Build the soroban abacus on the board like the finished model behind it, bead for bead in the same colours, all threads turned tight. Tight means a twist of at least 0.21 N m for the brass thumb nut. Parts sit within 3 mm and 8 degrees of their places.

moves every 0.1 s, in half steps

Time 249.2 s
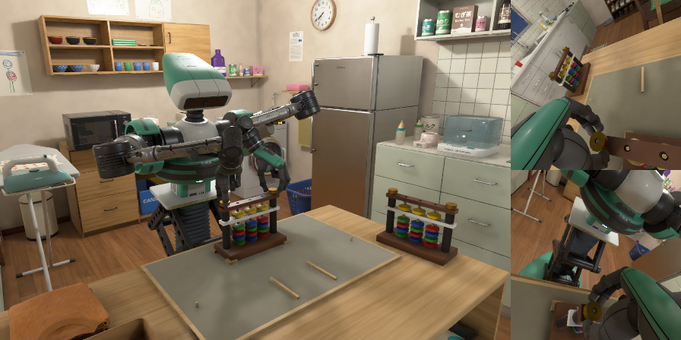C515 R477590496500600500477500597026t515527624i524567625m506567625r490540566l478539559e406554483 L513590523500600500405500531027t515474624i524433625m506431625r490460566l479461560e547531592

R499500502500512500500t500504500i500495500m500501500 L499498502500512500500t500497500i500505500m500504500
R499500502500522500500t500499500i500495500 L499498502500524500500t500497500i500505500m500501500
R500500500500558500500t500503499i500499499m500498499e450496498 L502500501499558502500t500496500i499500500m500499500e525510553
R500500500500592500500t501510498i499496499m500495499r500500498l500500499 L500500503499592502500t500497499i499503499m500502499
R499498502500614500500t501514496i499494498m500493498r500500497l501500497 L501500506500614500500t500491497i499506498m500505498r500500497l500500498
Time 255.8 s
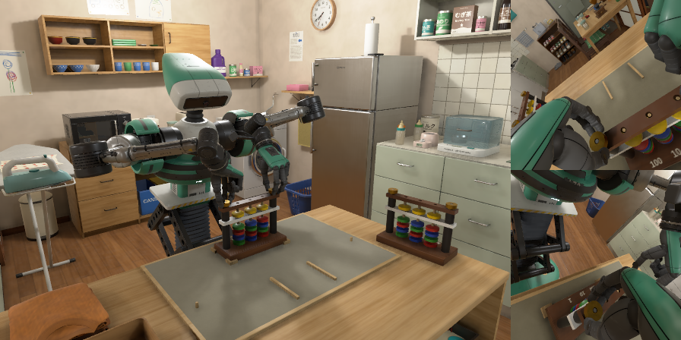C515 R477590497499600499545501589021t515529624i524565625m506567625r490540563l479539556e391554483 L513591523500600501447499585022t517471624i524435625m506433625r490460564l479461558e555537607

R502498501501616498500t502514496m500492497 L502498504499618502500m500508497r500500497
R502498501501612498500t502512497m500493498r500500497l500500498e413490523 L503498502497614500500i499508498m500509497r500500497l501499497
R502498501501610498500t502514496r500500497l500501498 L503498502497610500500
R502498501500608500500t502515495i498493498m500492497 L503498502499608502500r500500497
R502498501500606500500r500501498l500501498 L504498501499606502500r500500497l500500498
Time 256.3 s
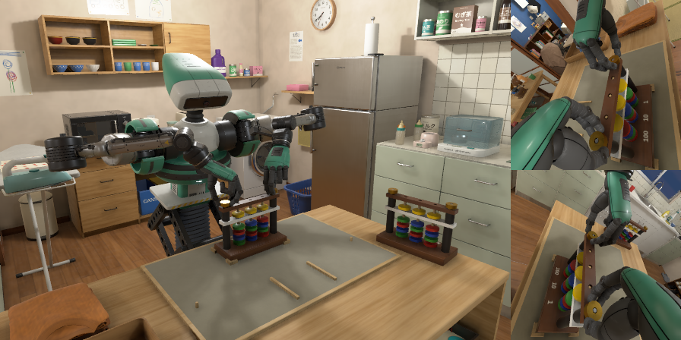C515 R477590497499600500597501524021t515529624i524564625m506567625r490540559l479540553e371551488 L513591524501600501530499595021t517470624i524436625m506433625r490460560l479460555e559548622

R502498501500604500500t502515496r500501498e487472511 L506498499499606502500
R500498500501606498500l500501499 L504496498499608502500r500499497l500500498
R500498500500610500500 L504498498500612503500
R501498498500616500500i499492498r499501499l500501499e567458487 L502498497500616503500
R501498498500620500500e591444488 L504498495500618503500r499499499l500499499
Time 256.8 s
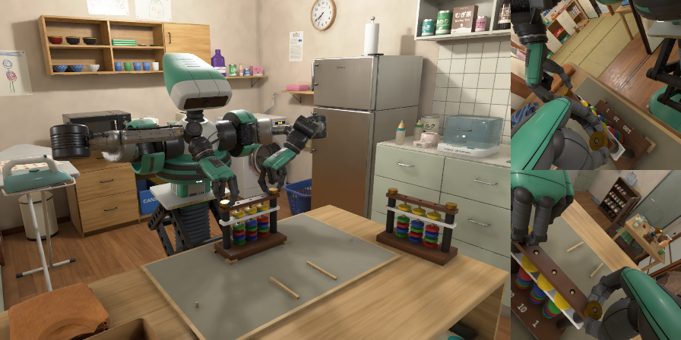C515 R477590497500600500570500429021t515530624i524565625m507567625r490541557l478541551e375544488 L514591524500600500597500524021t517470624i524436625m506434625r490459557l479460552e559555608

R501498498500620500500 L502498497499620502500
R501500498500620500500m499491497r500502499 L501498496500620500500e461498394
R501498498500606503500t502513496e608466502 L501498496500606500500t498486496r500498499l500499499
R498498499499566502500 L501496496502566501500
Rm500492497
